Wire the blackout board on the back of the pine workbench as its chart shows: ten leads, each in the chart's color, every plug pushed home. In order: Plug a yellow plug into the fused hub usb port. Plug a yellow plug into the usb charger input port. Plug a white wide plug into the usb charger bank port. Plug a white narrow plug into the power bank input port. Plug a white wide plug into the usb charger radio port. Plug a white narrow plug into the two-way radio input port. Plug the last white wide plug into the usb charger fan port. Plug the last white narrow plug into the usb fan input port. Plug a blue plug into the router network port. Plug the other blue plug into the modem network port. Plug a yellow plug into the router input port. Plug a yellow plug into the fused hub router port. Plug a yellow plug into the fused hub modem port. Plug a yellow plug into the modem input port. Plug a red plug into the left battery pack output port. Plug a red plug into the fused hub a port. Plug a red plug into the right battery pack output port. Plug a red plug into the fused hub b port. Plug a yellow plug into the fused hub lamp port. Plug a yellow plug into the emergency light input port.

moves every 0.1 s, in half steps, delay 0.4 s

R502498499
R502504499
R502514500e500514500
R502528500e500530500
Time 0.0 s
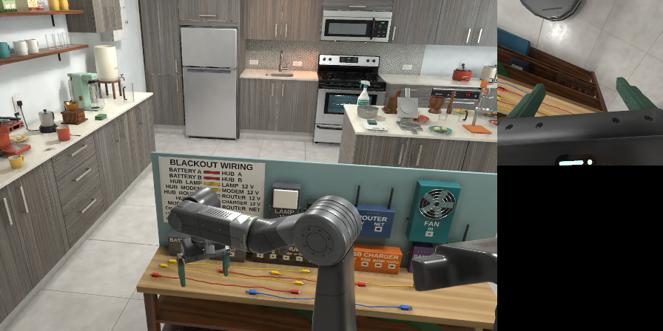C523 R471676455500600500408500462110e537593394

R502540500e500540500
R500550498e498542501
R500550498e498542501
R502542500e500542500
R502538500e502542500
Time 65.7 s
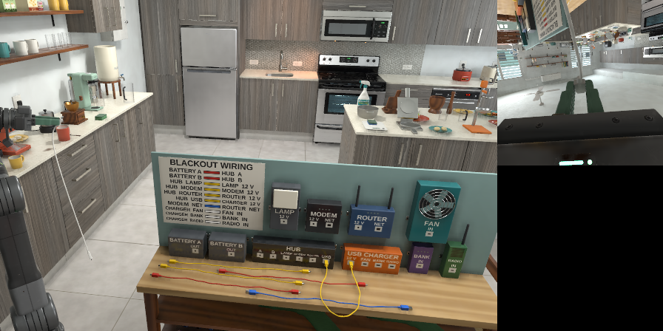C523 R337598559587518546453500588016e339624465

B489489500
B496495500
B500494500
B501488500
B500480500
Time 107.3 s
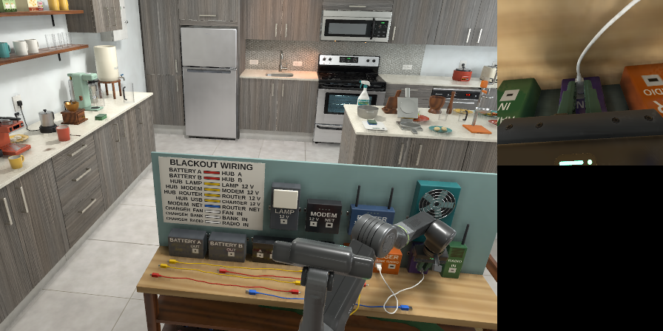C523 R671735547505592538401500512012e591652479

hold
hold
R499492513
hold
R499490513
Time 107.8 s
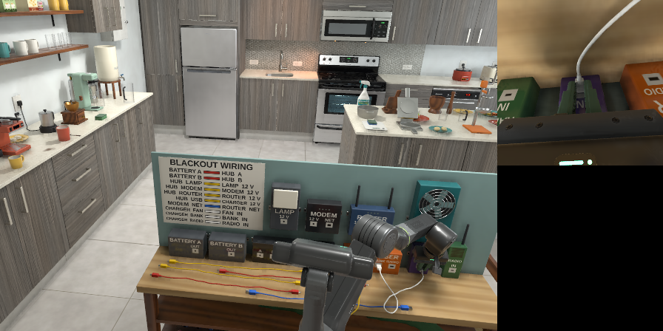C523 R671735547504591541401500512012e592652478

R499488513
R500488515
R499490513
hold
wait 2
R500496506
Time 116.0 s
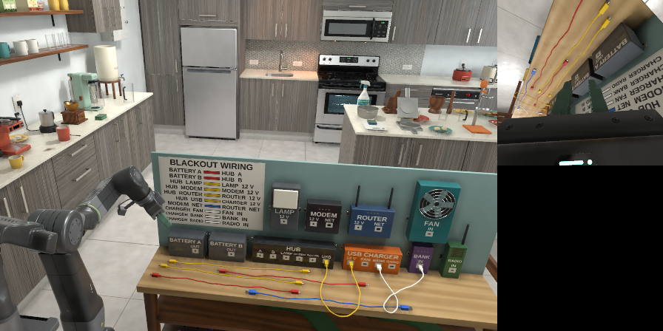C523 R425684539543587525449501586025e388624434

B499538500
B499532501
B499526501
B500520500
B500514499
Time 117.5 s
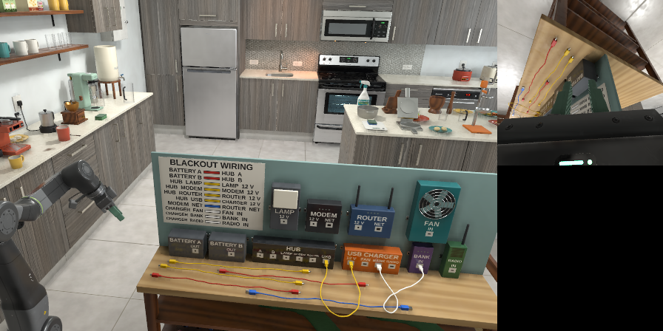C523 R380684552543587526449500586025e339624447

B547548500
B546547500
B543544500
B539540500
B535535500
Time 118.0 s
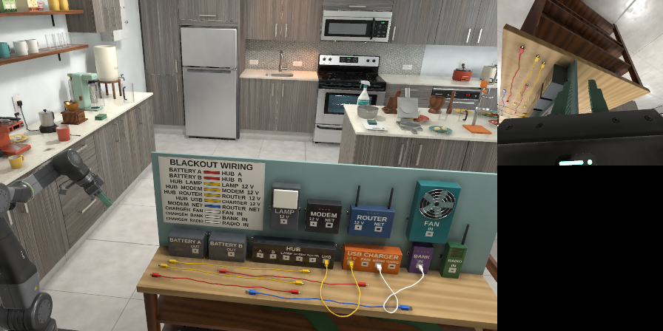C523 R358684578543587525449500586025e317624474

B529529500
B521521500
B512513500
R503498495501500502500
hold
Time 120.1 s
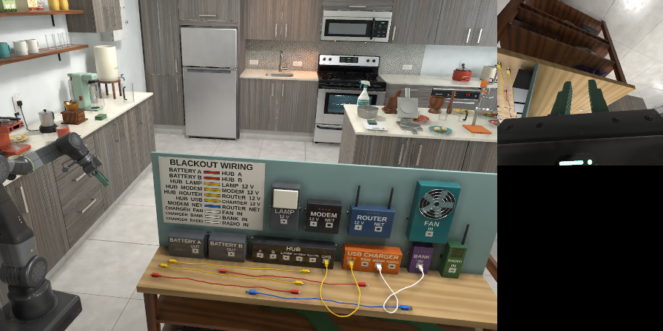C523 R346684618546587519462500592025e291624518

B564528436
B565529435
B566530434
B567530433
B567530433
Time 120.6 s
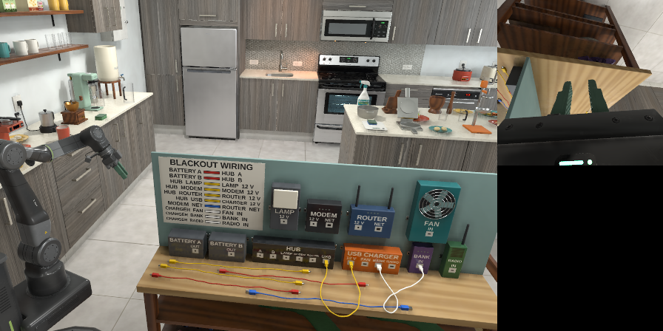C523 R364684639549587508485500599025e287624557

B566530434
B564529436
B562528438
B559527441
B555526444
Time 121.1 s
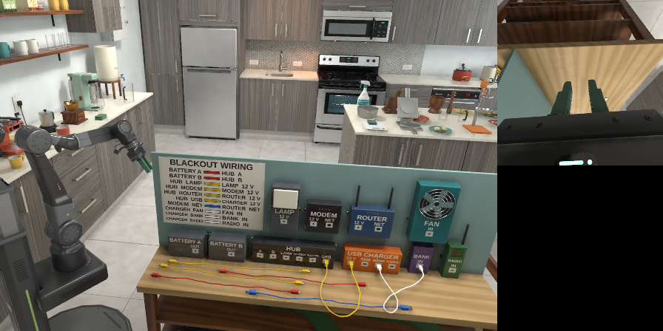C523 R388684656549587495510500600025e294624595

B551524448
B547522453
B542520458
B536517463
B530515469
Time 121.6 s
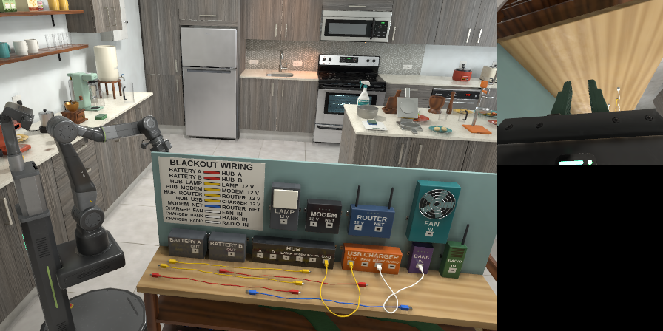C523 R412684665547587485531500595025e306624626

B524512475
B518509481
B512506488
B506503495
B502503496
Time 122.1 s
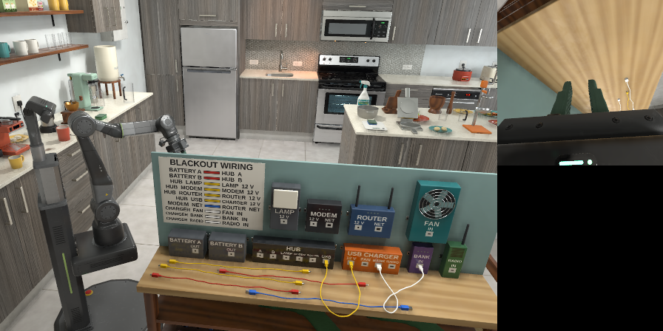C523 R427684668545587478543500590025e317624643

B500508492
B500516486
B502524479
B503531473
B503537466
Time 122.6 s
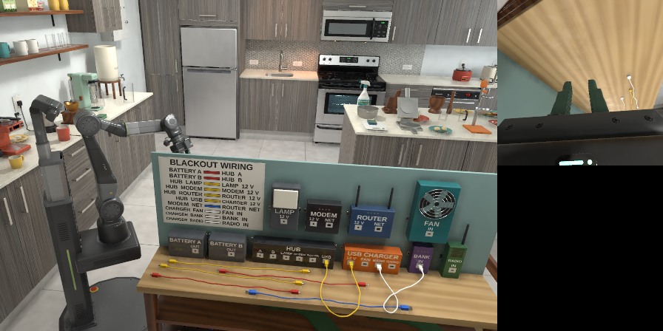C523 R429684667544587477546500589025e319624647

B504543461
B505549455
B506554450
B506559446
B507563443
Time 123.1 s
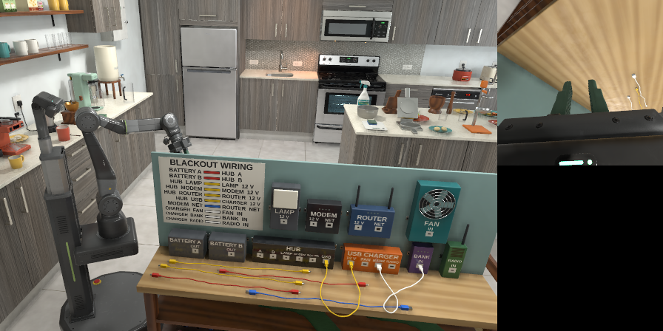C523 R425684671541587473555500583025e313624663

B507566439
B508568436
B508571435
B509572434
B509573433
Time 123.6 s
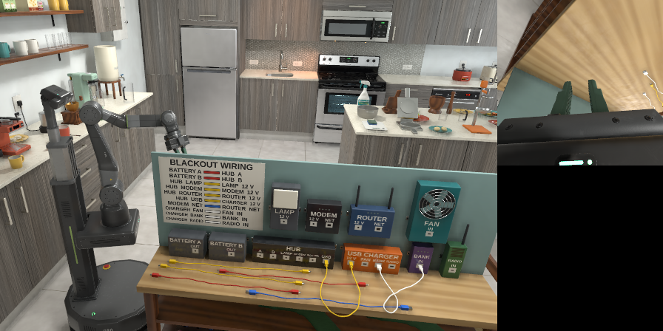C523 R419684678536587466569500572025e308624687

B509573433
B508572434
B508569436
B508567438
B507564441
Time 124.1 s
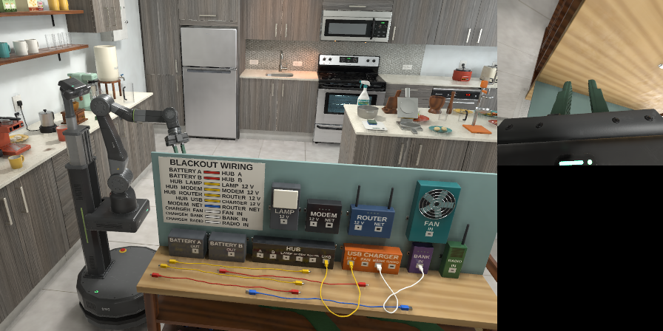C523 R414684690525587457586500551025e310624731

B506561444
B506556449
B505551453
B504545458
B504540464
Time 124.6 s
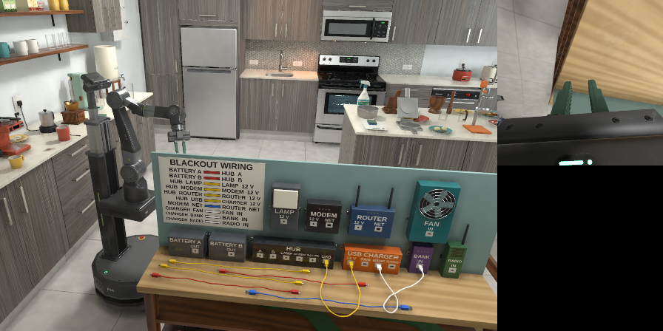C523 R411684701515587453595500530025e319624765

B503533470
B502526476
B501519482
B501512489
hold
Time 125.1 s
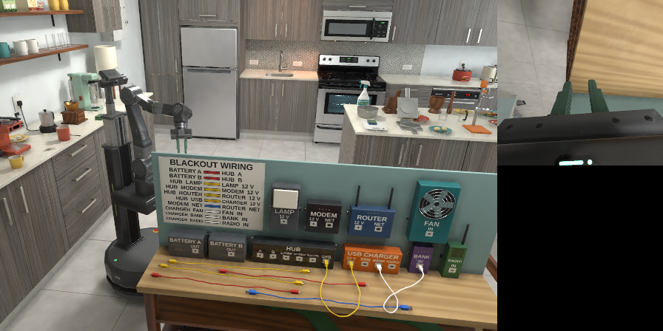C523 R411684708508587451599500516025e328624782

hold
hold
hold
hold
B500503497
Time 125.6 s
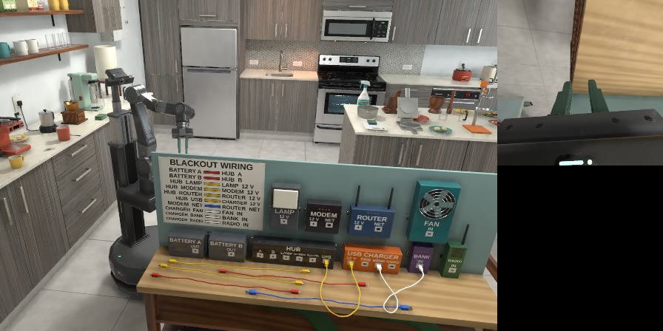C523 R412684710506587451599500512025e333624790

B502510490
B503521479
B505532469
B507543459
B510551450
B511557443
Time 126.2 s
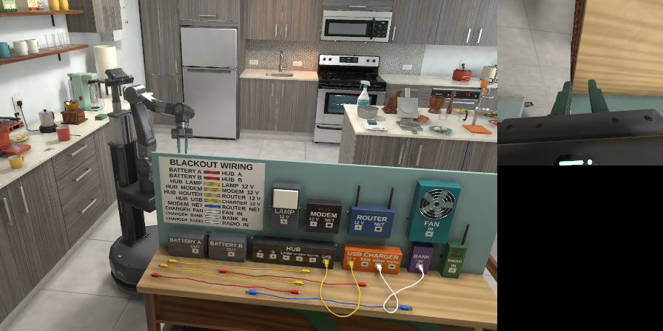C523 R411684710505587451599500511025e334624791

B512562439
B513565436
B513566434
B513564435
B512561439
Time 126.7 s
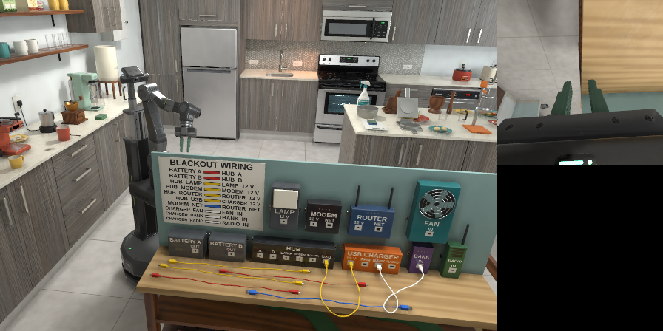C523 R413684715497587451600500495025e349624807

B511557444
B509550451
B507541459
B505531468
B504521479
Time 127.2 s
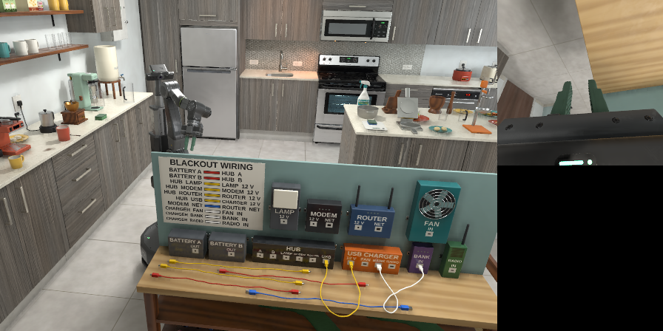C523 R418684723486587453596500471025e377624827

B502510490
B502506494
B504511489
B507522478
B511533468
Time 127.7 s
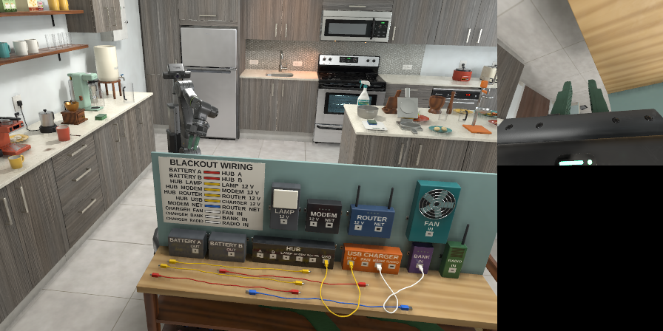C523 R421684726479587455591500458025e396624835

B515542459
B519548451
B522554444
B523559439
B524562437
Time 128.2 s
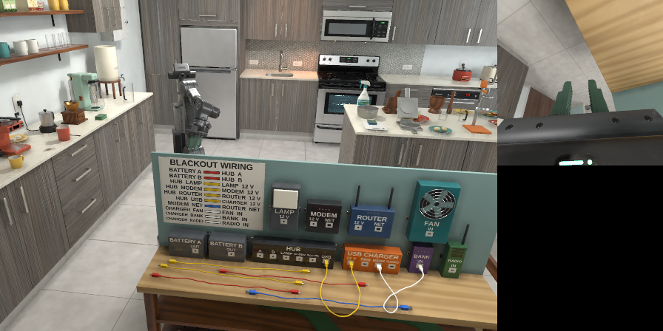C523 R423684726476587457587500451025e410624837

B525563435
B526563435
B525561438
B523557442
B520552447
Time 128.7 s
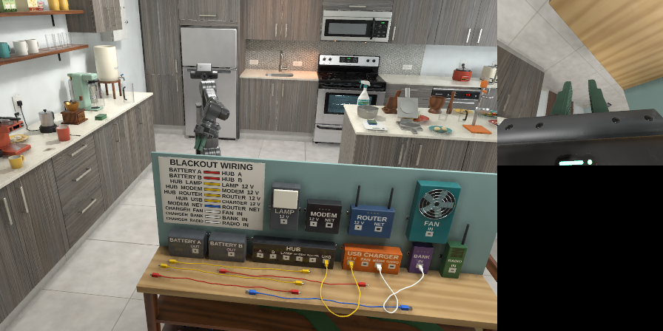C523 R431684724467587463574500433025e442624835

B517546453
B514538461
B511528471
B507519481
B503509491
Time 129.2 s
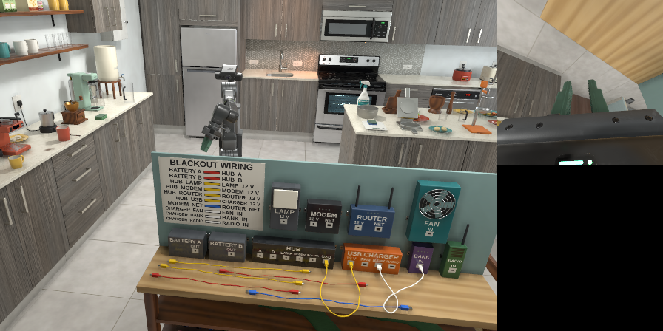C523 R438684720459587471558500419025e472624827

hold
hold
hold
hold
R515506496500502500503
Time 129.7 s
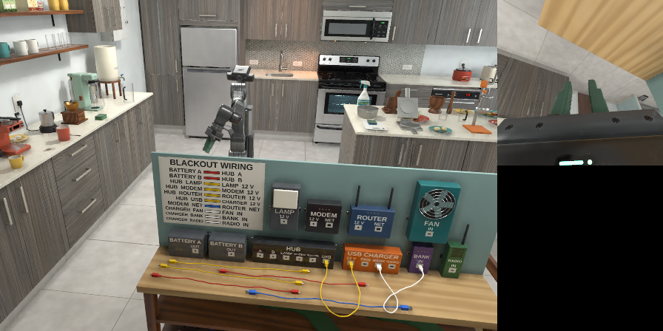C523 R441684719457587475551500414025e481624823

R532516489500506500500
R556530478500510500500
R577540470500514500500
R590546466500516500500
R594548465500518500500
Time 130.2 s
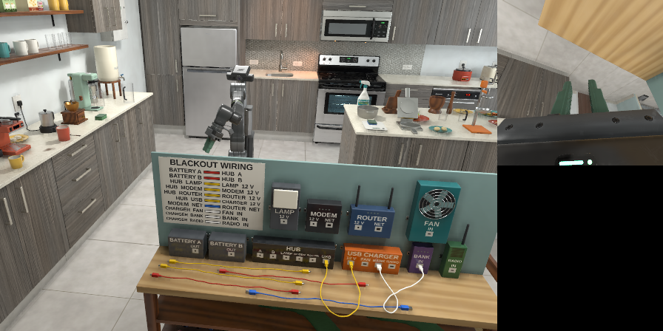C523 R442685718457587475550500414025e480624822

R596548465500518500500
R596548465499518498500
R596548465499516498500
R596548465499516498500
R596550465499518498500
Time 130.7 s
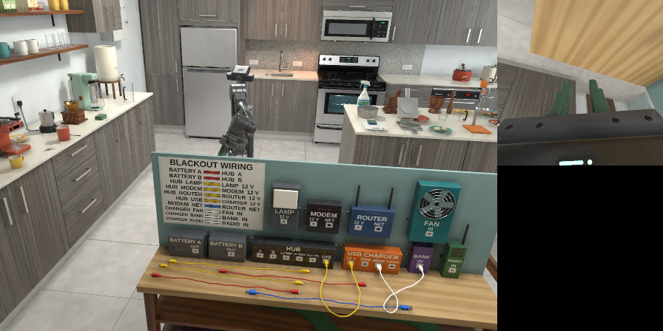C523 R464696710453586482538501407028e482624807

R596548465499518498500
R596548465500518500500
R595548467500516500500
R594548465499516498500
R594548465499518498500
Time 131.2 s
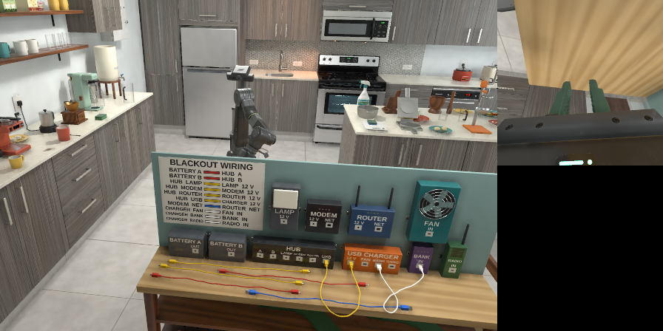C523 R490709700451587489522500402028e494628787

R591548468499518498500
R583548470500516500500
R572544475500512500500
R560542479499512498500
R544530486499508498500
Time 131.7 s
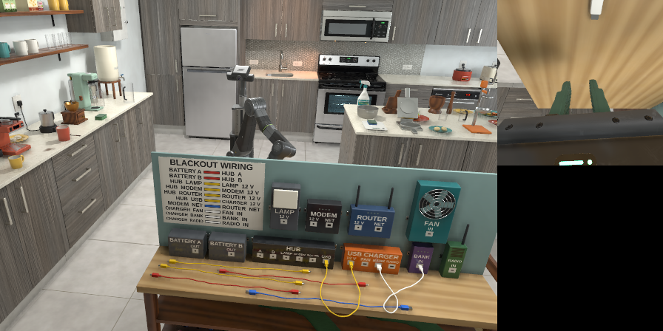C523 R516723691450586497505500400028e512638768

R524520491500506500500
R510508497
R502502501
hold
hold
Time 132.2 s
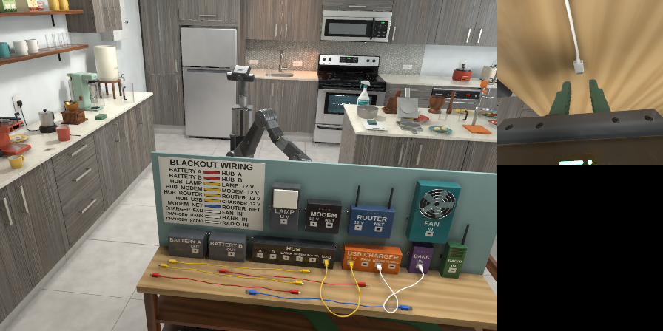C523 R533733685450586503495500400028e523649758

hold
hold
R497496503
hold
R497496503
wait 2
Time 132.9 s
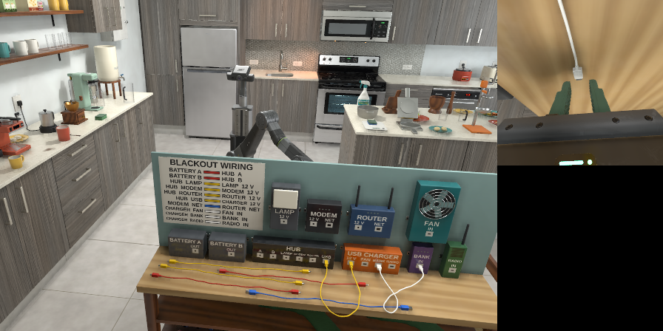C523 R534734685450586504494500400028e523649758

hold
R493508504499498498500
R487516504
R483526505498498499500
R481534505498498501500
R485532504500498500500
R492526502
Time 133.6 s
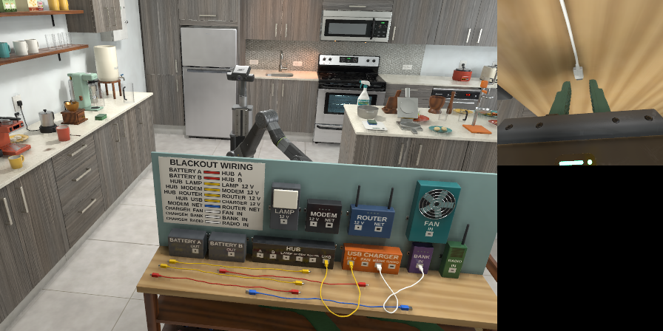C523 R532736685450587503495500400028e522648758

R497518503
R499512502
hold
hold
R499502502500498500472
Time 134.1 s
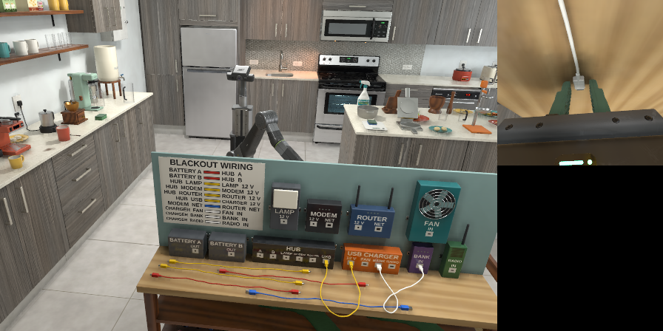C523 R529743685450587502496500400028e522649757

hold
R498502501499500498500
R498502501
hold
hold
R498490501
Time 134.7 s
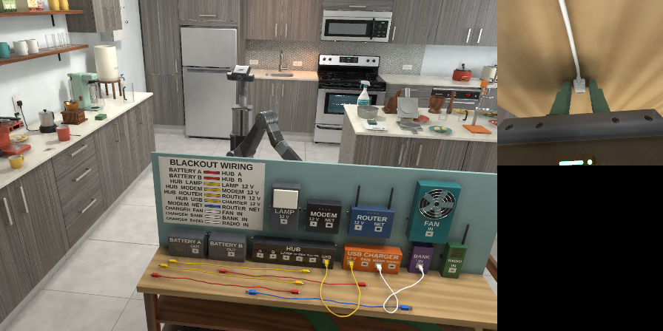C523 R529744686450587502497500400016e523649757

R498476501
R497450503
R493430506499498502500
R486416510500494508500
R477406515501492512500
R470396519501488516500
